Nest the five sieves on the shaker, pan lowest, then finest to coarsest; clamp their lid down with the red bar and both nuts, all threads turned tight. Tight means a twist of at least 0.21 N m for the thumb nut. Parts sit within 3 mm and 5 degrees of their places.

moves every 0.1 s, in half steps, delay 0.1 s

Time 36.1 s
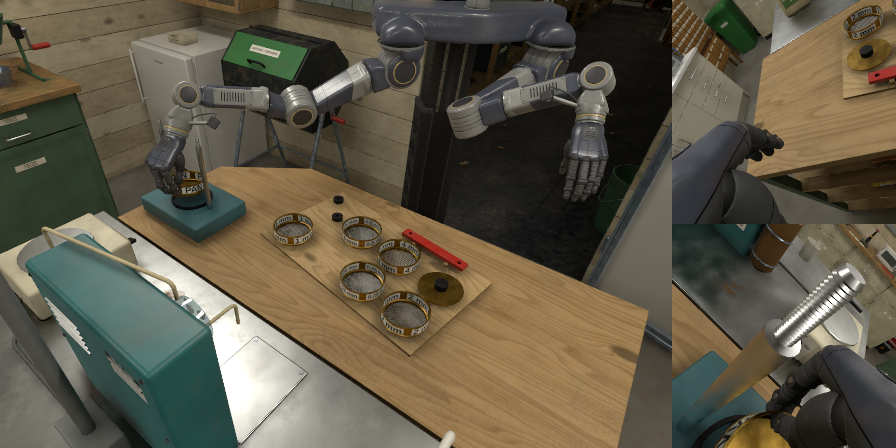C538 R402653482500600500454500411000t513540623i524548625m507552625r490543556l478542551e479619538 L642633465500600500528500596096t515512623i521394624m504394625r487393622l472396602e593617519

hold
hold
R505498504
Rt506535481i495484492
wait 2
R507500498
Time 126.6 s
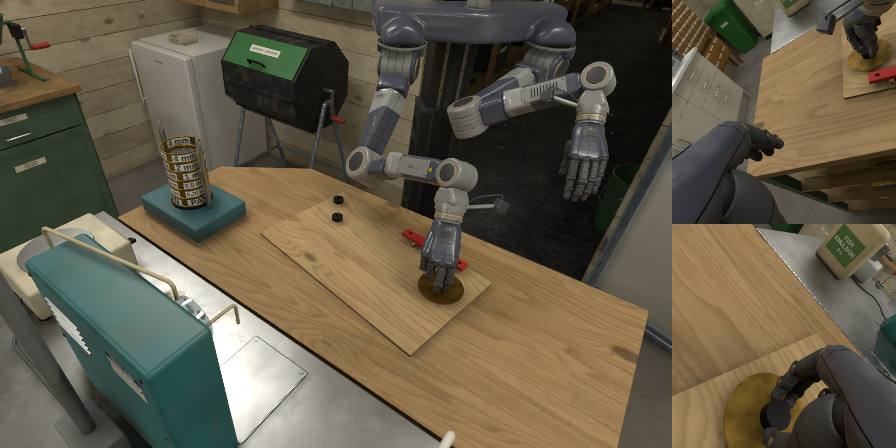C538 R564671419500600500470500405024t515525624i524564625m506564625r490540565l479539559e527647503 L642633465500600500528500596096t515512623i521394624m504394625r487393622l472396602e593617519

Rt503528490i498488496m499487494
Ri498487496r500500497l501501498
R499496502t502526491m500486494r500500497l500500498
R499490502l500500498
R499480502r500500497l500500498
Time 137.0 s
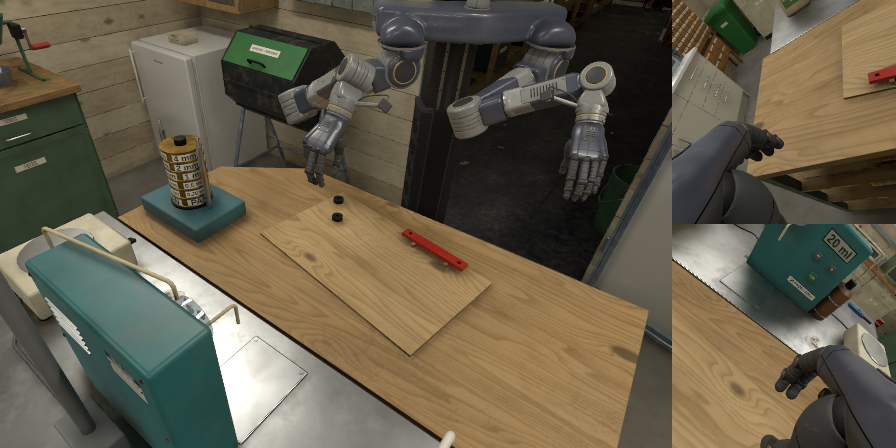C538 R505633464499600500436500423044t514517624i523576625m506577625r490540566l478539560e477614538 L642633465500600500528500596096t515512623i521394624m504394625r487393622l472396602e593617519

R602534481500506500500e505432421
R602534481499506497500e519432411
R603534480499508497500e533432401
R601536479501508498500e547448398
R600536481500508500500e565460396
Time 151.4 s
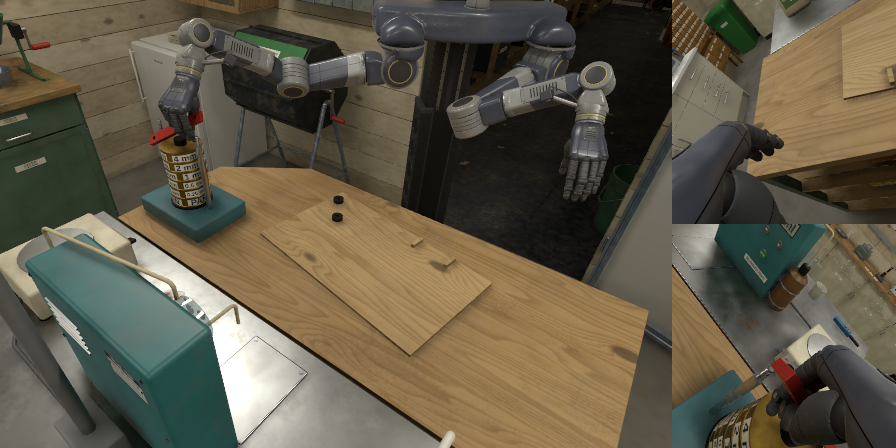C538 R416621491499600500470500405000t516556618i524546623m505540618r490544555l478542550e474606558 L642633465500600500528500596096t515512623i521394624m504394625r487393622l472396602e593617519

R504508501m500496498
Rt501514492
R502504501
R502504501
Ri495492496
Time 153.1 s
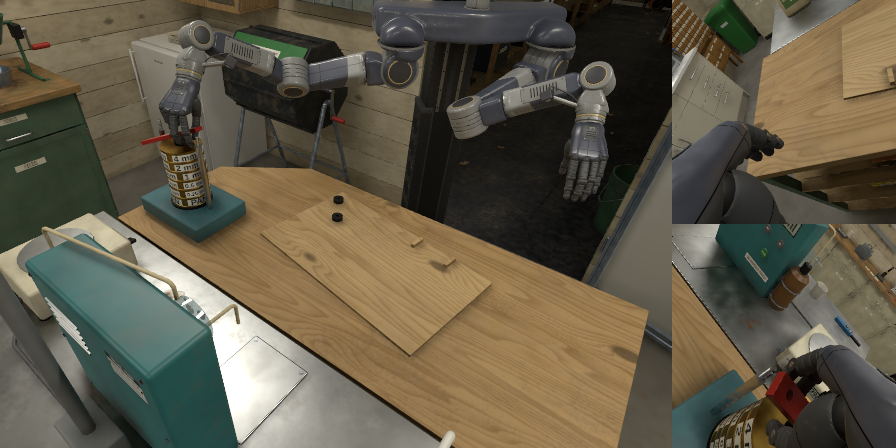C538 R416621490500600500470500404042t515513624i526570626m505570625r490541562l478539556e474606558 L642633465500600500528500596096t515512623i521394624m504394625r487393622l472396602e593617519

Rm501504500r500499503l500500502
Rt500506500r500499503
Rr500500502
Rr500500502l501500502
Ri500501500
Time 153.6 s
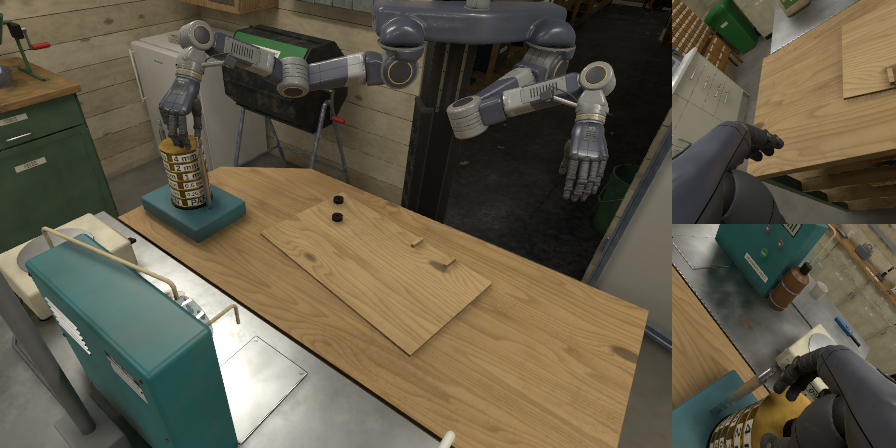C538 R416621490500600500470500404040t515519624i524574626m506574625r490540565l478539558e474606558 L642633465500600500528500596096t515512623i521394624m504394625r487393622l472396602e593617519

hold
hold
hold
hold
hold
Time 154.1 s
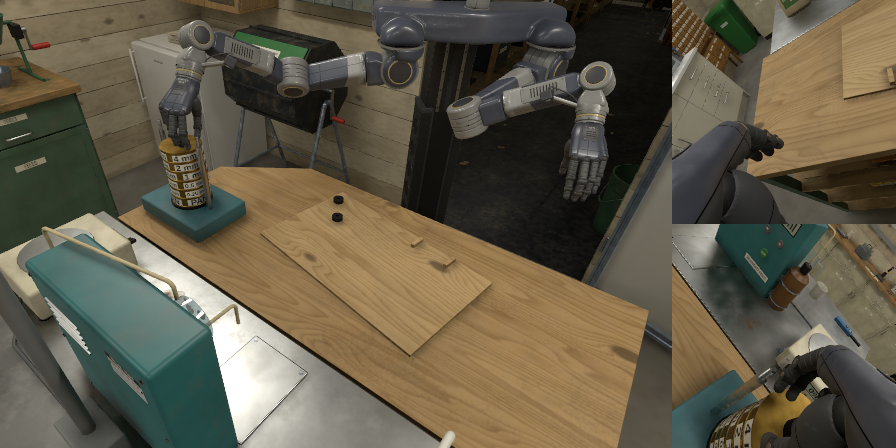C538 R416621490500600500470500404040t515519624i524574626m506574625r490540566l479539559e474606558 L642633465500600500528500596096t515512623i521394624m504394625r487393622l472396602e593617519

hold
hold
hold
hold
hold
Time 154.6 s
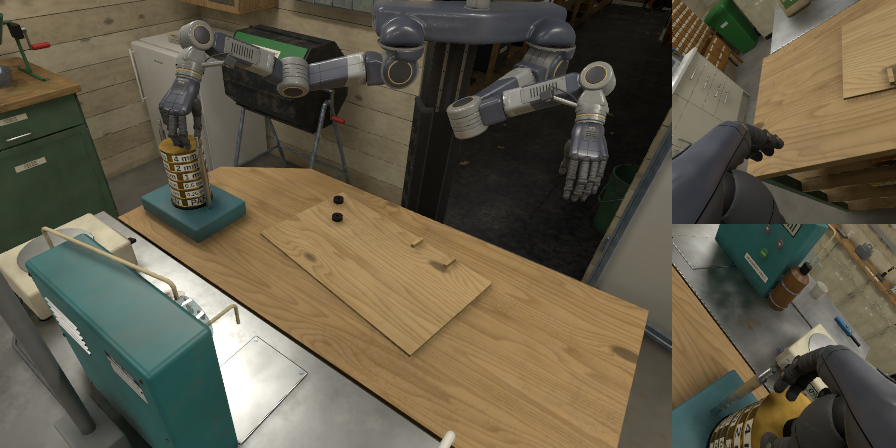C538 R416621490500600500470500404040t515519624i524574626m506574625r490540566l479539559e474606558 L642633465500600500528500596096t515512623i521394624m504394625r487393622l472396602e593617519

hold
hold
hold
R504498501t500499500i500501499m500501500 L506502502
R503482503t500495500i500505499m500505500 L523502502500494500500e499480491
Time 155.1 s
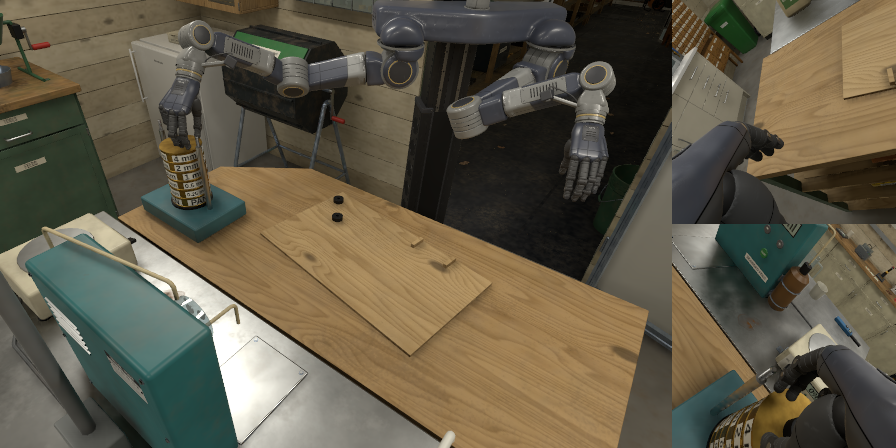C538 R416621490500600500470500404041t515519624i524575626m506574625r490540566l479539559e474606558 L642633465500600500528500596096t515512623i521394624m504394625r487393622l472396602e593617519

R505462504i500505500 L544502501500486500500e500466483
R510444508 L571502504500478500500e517472466
R521432514 L592502505500472500500e535486449
R535434521 L602502505500468500500e546490442
R544446526 L607502502500466500500e555490441
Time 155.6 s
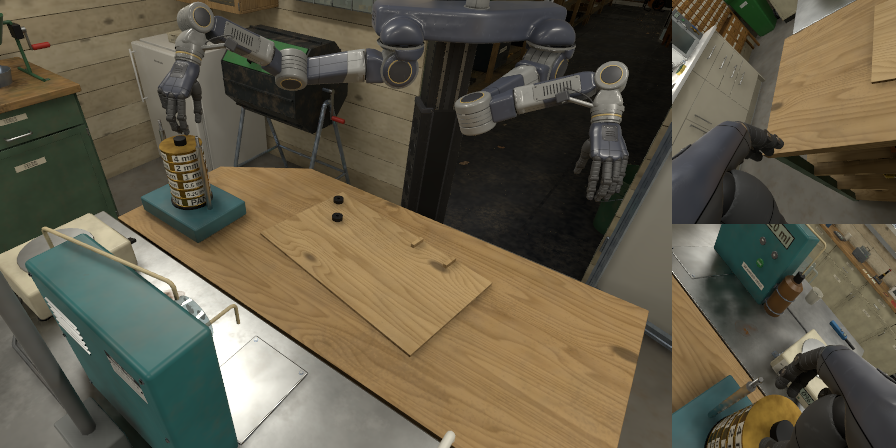C538 R419608492499600500470500404050t515514624i524580625m506579625r490540566l479539559e474598559 L659633465500600500509500600096t515512623i521394624m504394625r487393622l472396602e600611508

R538462524 L609500503500466500500e559490443
R526476518 L607502504500466500500e561492448
R514490509 L600502504500468500500e561492454
L590502503501470498500e553494464
R502500501 L569502503501478498500e539496476
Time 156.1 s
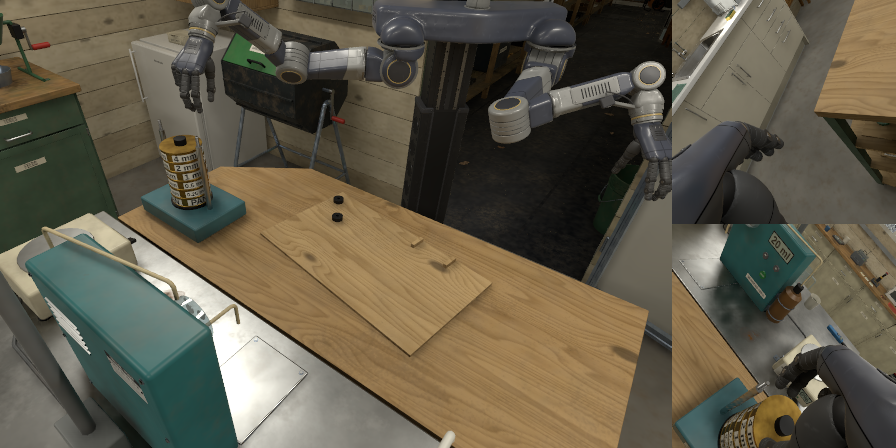C538 R426600497499600500470500405050t515514624i524580625m506579625r490540566l479539559e474597563 L688633466499600500478500597096t515512623i521394624m504394625r487393622l472396602e616608494

L545502504498486499500
L523500502498492499500
hold
L501502503
hold
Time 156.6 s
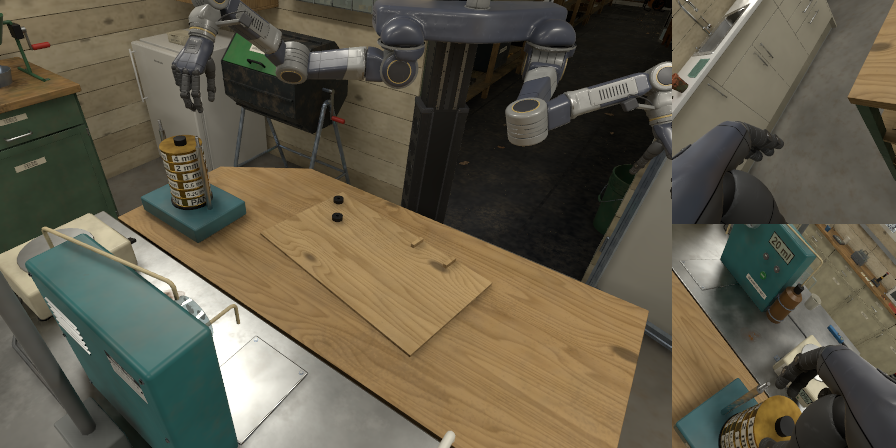C538 R425600496500600500470500404050t515514624i524580625m506579625r490540566l479539559e474597563 L696633466500600500468500595096t515512623i521394624m504394625r487393622l472396602e620608492

hold
hold
B498499499
B494493496
B488485493
B482476489
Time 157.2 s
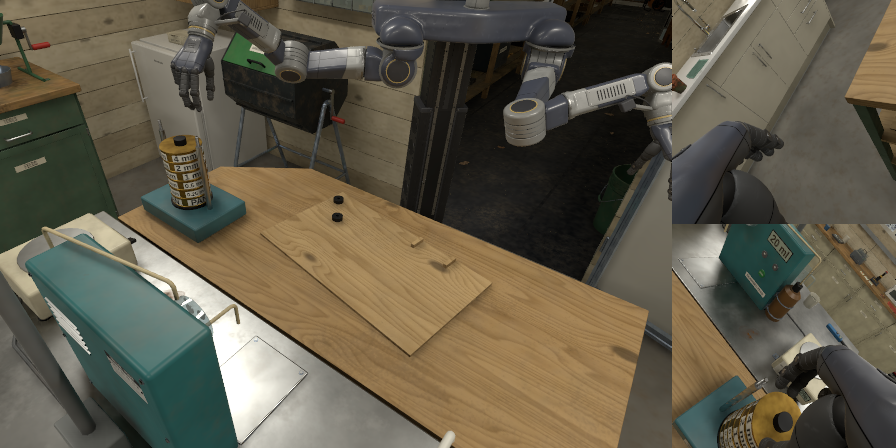C538 R423600500499600500469500405050t515514624i524580625m506579625r490540566l479539559e471597567 L692634467500600500469500595096t515512623i521394624m504394625r487393622l472396602e616608494

B476469486
B471463483
B467459480
B464455478
B461451477
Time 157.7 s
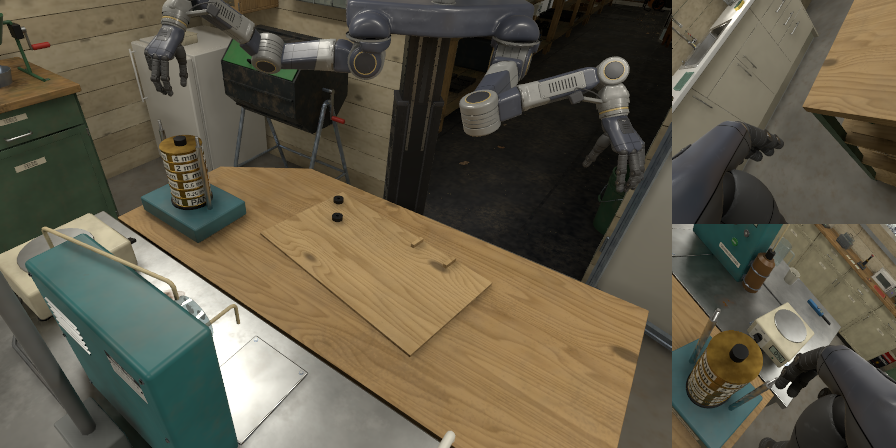C538 R395600529499600500463500407050t515514624i524580625m506579625r490540566l479539559e449597592 L662633477500600500476500597096t515512623i521394624m504394625r487393622l472396602e589608509

B459449476
B459449475
B460449475
B461451476
B463454478
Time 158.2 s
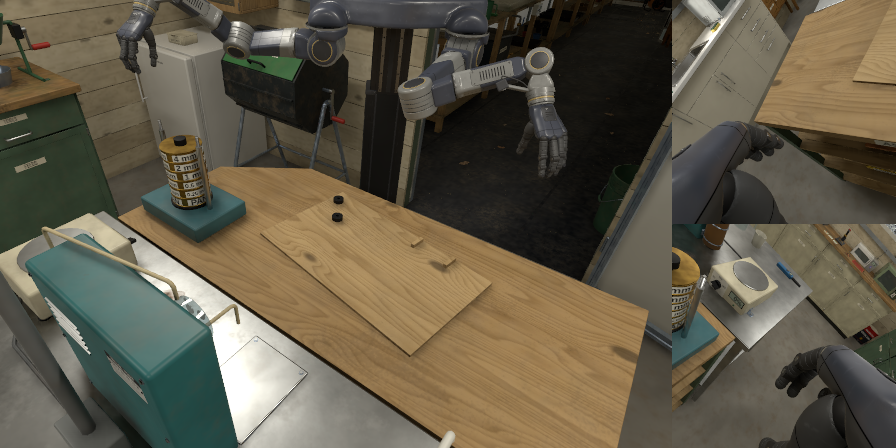C538 R362600570500600500454500411050t515514624i524580625m506579625r490540566l479539559e422597627 L623633493500600500485500599096t515512623i521394624m504394625r487393622l472396602e553608532

B466458480
B471463483
B476469485
B481476488
B487484492
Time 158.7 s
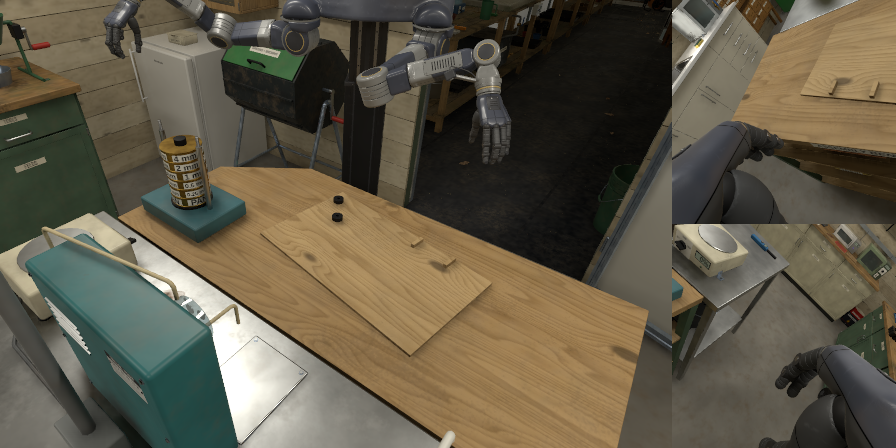C538 R341600602500600500448500414050t515514624i524580625m506579625r490540566l479539559e406597653 L596633507500600500492500600096t515512623i521394624m504394625r487393622l472396602e531608550

B494491496
L505504498 B499495498
B502492496
B504483491
B505473486
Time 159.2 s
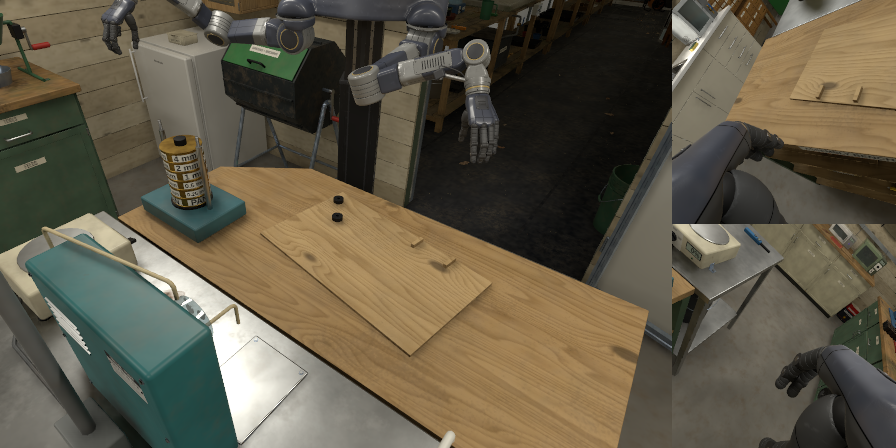C538 R338599605499600500447500415050t515514624i524580625m506579625r490540566l479539559e400597657 L591633506499600500494500600096t515512623i521394624m504394625r487393622l472396602e523608551

B506464482
B508457479
B510451476
B510447474
B510444472
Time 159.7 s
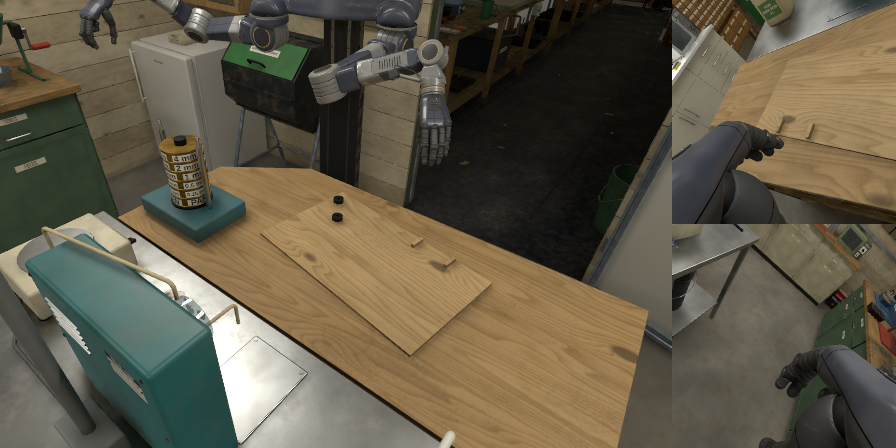C538 R310600622499600500440500420050t515514624i524580625m506579625r490540566l479539559e378597669 L554633502500600500502500600096t515512623i521394624m504394625r487393622l472396602e491608553

R501502504 B511442471
B511442471
B510444472
B510447473
B509452475
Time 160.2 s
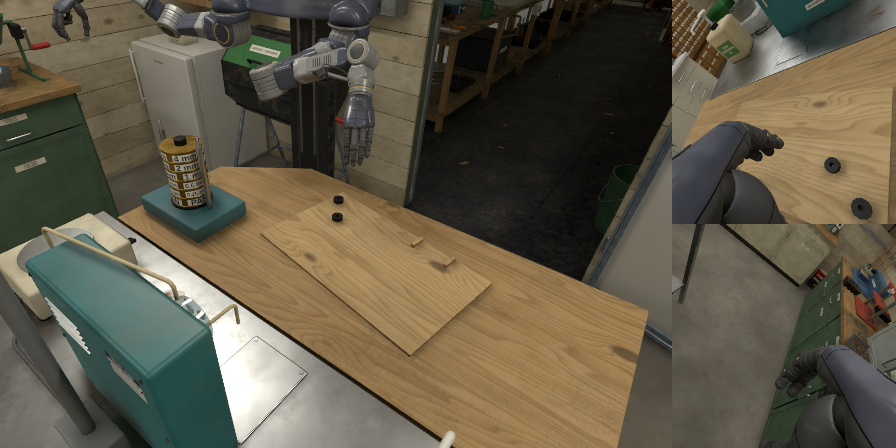C538 R277600648500600500431500427050t515514624i524580625m506579625r490540566l479539559e350597686 L506633501500600500513500599096t515512623i521394624m504394625r487393622l472396602e450608558

B508457478
B507464482
B506472486
B504481490
B502490495
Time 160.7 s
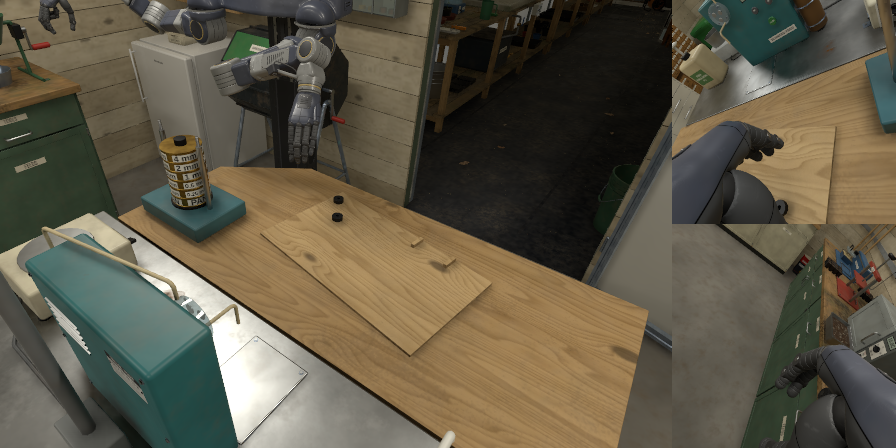C538 R259601664500600500427500432050t515514624i524580625m506579625r490540566l479539559e335597698 L478633503500600500520500598096t515512623i521394624m504394625r487393622l472396602e427608564

hold
hold
hold
hold
hold
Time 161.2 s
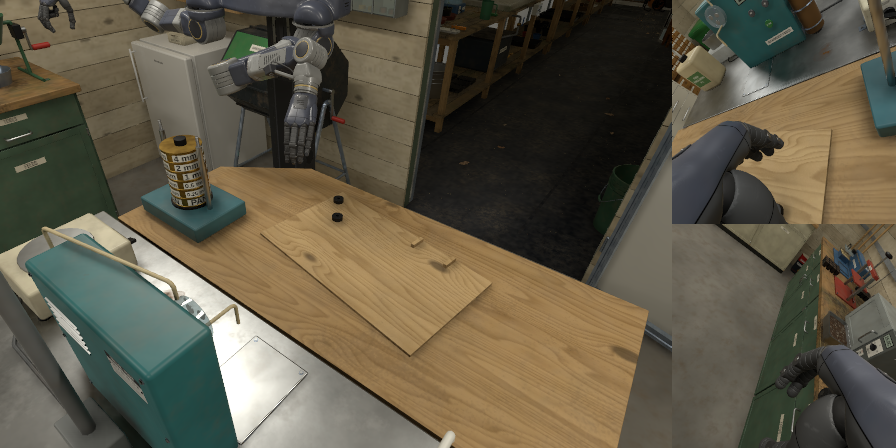C538 R259600665500600500427500432050t515514624i524580625m506579625r490540566l479539559e334597698 L478633503500600500520500598096t515512623i521394624m504394625r487393622l472396602e426608564

R507520498500494500500 L521502495500498500500
R517540493500488500500 L545502486500494500500
R523562489500482500500 L567502479500492500500
R526580488500478500500 L582502472500490500500e547486440
R528592487500474500500 L592502469500488500500e559484436
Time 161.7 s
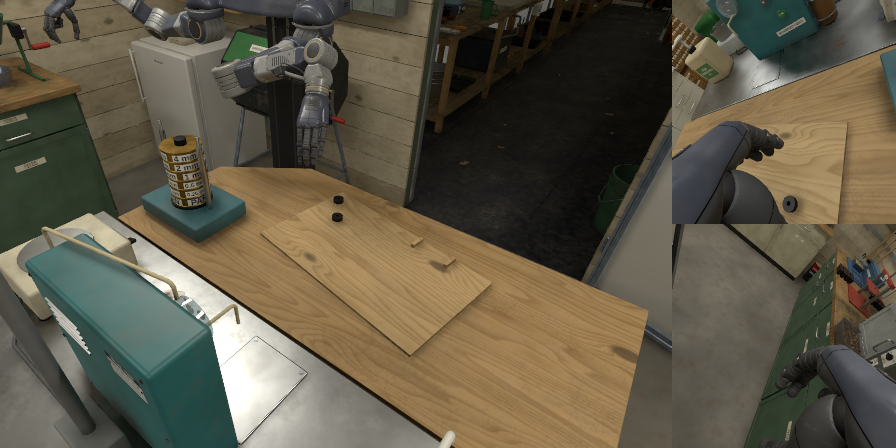C538 R264616662500600500438500422050t515514624i524580625m506579625r490540566l479539559e337608699 L494633498500600500513500599096t515512623i521394624m504394625r487393622l472396602e434606554

R531598486500472500500 L599502467500486500500e565486438
R531600486500472500500 L601502466500486500500e570486442
R531600484500472500500e521572484 L601502468498488499500e574488448
R531598484500470500500e521570478 L599502467498488499500e576490455
R529600483498470499500e524560481 L599502467498486499500e576490461
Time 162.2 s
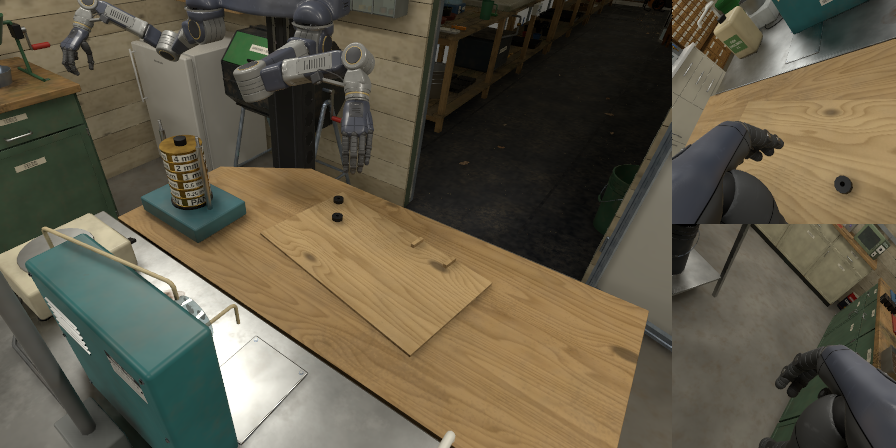C538 R271641658499600500460500409050t515514624i524580625m506579625r490540566l479539559e343627697 L518633489500600500502500600096t515512623i521394624m504394625r487393622l472396602e454602538

R529600485500472500500e523558476 L601502473498486499500e578490466
R531600486500472500500e522558469 L601502479500486500500e580490471
R531598486500470500500 L603502484500484500500e583490477
R533598486500470500500 L605502493498484499500e578492483
R536598488500470500500 L605502504498484499500e579490488
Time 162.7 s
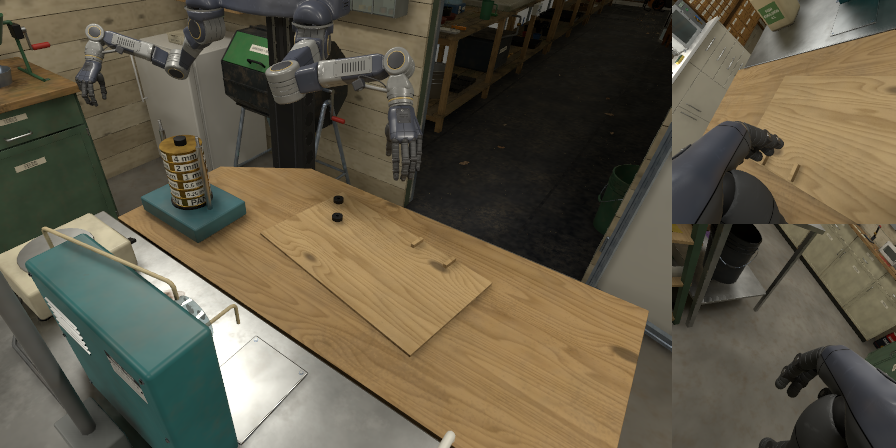C538 R279668653500600500487500401050t515514624i524580625m506579625r490540566l479539559e350641691 L547633484500600501488499599096t515512623i521394624m504394625r487393622l472396602e477599531

R540596489500472500500 L604500512498484499500
R543594488500480500500e533548467 L601500519498482499500
R545594488500488500500e542556447 L601500528499482497500
R548594490500492500500e547558440 L598502535500482500500
R552590491500492500500e549552441 L596504541500482500500
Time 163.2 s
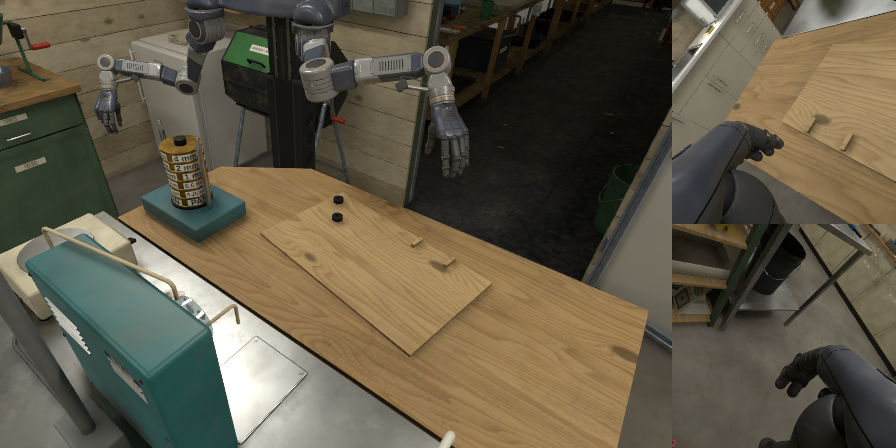C538 R293697649500600499505499400050t515514624i524580625m506579625r490540566l479539559e361655680 L577633491499600500470500595096t515512623i521394624m504394625r487393622l472396602e498597531

R556588492500492500500e551546442 L595502545500482500500
R558588493503492499500e548538443 L593500548498482499500
R558588493503490499500e546532444 L592500552499482497500
R556588492500490500500e544524450 L589502555501480498500
R551582493500492500500e541518464 L585502560500480500500
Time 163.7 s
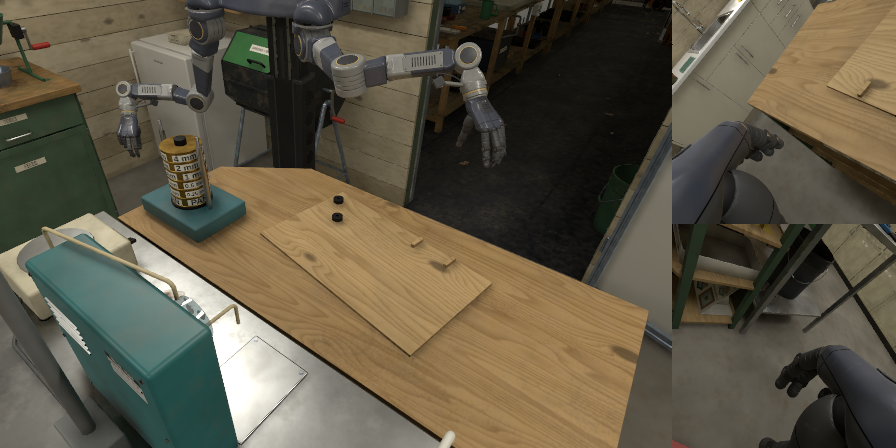C538 R307719647500600500513500401050t515514624i524580625m506579625r490540566l479539559e374665665 L601633503500600500455499589096t515512623i521394624m504394625r487393622l472396602e518596536

R545572493500494500500e534512472 L581500565498482499500
R536556496500496500500e523508478 L577500570498482499500
R524538498500496500500 L573500575500482500500
R511518500 L570502578501482498500
L566502581501484498500
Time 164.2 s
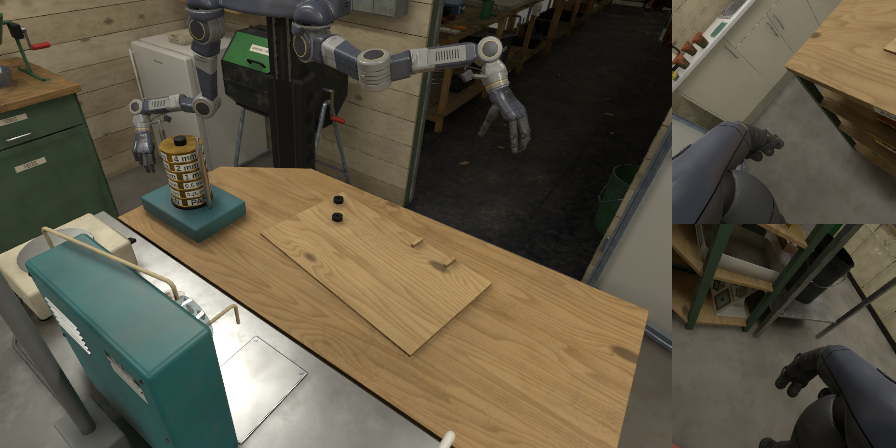C538 R316731646500600500517500401050t515514624i524580625m506579625r490540566l479539559e380667660 L624633525500600500438500579096t515512623i521394624m504394625r487393622l472396602e534595546

L561502586500484500500
L556500586500482500500e543494541
L552500580500484500500e537490539
L545502571498486499500
R500504500 L534502555500488500500
